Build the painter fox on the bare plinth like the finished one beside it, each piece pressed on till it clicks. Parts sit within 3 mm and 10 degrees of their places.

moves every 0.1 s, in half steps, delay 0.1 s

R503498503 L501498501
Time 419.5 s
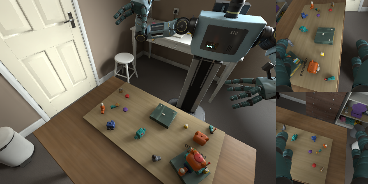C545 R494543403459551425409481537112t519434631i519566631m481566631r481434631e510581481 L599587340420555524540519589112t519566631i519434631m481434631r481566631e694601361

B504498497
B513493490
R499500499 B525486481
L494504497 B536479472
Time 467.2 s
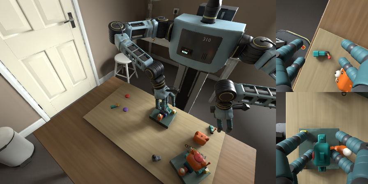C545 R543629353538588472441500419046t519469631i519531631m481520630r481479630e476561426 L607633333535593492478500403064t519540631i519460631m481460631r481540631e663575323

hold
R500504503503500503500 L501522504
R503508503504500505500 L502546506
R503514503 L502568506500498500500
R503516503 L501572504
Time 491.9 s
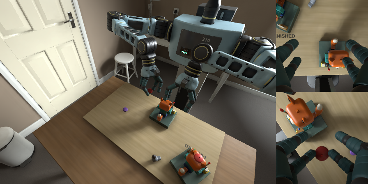C545 R524610365516592465409499458045t519469631i519530631m481519629r481480629e471553446 L549602338473592473420495560080t519548631i519452631m481452631r481548631e630561316

R594484438499466498500 L569496417503500500500
R568504457499478498500 L549498439
R539522475497488497500 L526500468
R517532489
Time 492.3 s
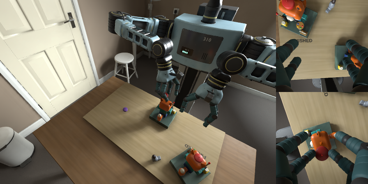C545 R541606353523593470421500439045t519469631i519530631m481519629r481480629e477550426 L561601322472593475421492560080t519548631i519452631m481452631r481548631e650562318

R504526499 L502498499
hold
hold
hold
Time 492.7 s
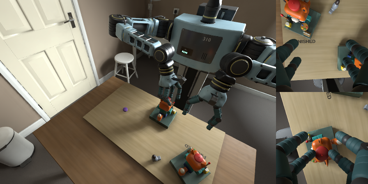C545 R543610352525592470422500437045t519469631i519530631m481519629r481480629e478552424 L562601320472593475421493560080t519548631i519452631m481452631r481548631e652562318

hold
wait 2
R497500503 L498500504
hold
hold
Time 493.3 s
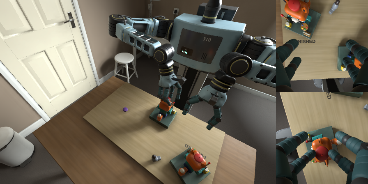C545 R543611352525592470422500437045t519469631i519530631m481519629r481480629e477552424 L562601320472593475421493560080t519548631i519452631m481452631r481548631e651562318

R500498503
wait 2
R500504503
R498508501
R498514501
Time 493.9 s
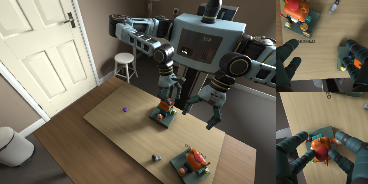C545 R543611352525592470422500437045t519469631i519530631m481519629r481480629e477552424 L562601320472593475421493560080t519548631i519452631m481452631r481548631e651562318

R498516501
R500518503
R501518502
R501516502
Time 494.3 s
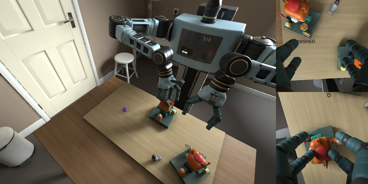C545 R543614352525592470422500437045t519469631i519530631m481519629r481480629e477553424 L562601320472593475421493560080t519548631i519452631m481452631r481548631e651562318

R503514500501500502500
R501512502
hold
R500502503
